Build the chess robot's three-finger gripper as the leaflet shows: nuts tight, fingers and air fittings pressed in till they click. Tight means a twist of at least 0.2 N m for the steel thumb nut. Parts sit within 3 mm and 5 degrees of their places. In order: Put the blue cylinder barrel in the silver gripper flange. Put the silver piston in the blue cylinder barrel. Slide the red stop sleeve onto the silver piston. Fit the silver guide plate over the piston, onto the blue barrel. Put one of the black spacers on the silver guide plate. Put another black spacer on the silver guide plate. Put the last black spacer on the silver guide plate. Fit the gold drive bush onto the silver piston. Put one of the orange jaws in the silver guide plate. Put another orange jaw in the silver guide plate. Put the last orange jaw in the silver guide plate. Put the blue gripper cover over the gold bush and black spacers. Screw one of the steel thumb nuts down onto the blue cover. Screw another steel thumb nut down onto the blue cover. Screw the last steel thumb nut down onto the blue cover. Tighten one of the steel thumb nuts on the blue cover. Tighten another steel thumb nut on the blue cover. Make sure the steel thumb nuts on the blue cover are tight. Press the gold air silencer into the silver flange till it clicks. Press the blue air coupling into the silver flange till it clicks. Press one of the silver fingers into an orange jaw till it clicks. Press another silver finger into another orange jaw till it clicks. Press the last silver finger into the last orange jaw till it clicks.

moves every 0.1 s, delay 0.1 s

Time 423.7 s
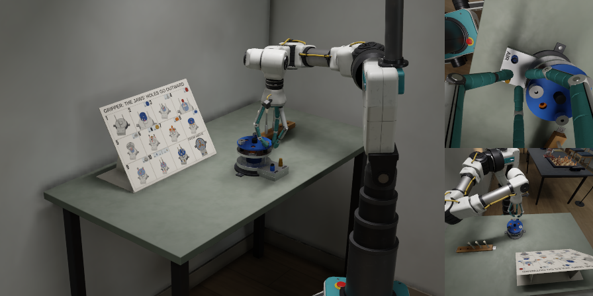C523 R544726795499600500438499578023t500483699i516509699m485509699e566673877

R495488562500529499500m499501501
R494493565500532500500t500499500
R494494565501534500500
R493493566501536500500
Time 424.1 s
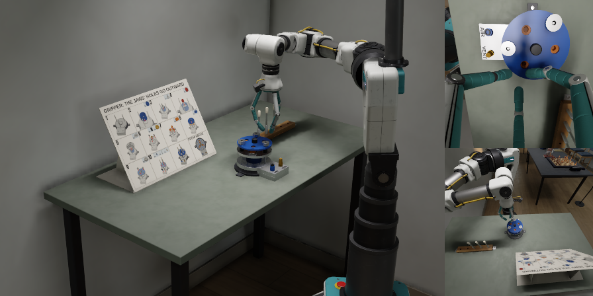C523 R542722817500600500468500595025t500481699i516509700m483510700e585665889

R493493565501536500500
R493493565501536500500
R494494565501535500500
R493493565501533501500
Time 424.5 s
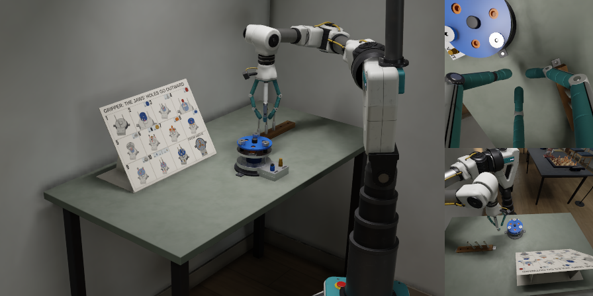C523 R540720839501600500510500600025t500481699i516509700m483510700e604662896

R494494563501531501500
R494495560501527501500
R495500550501522500500
R496504537501515500500
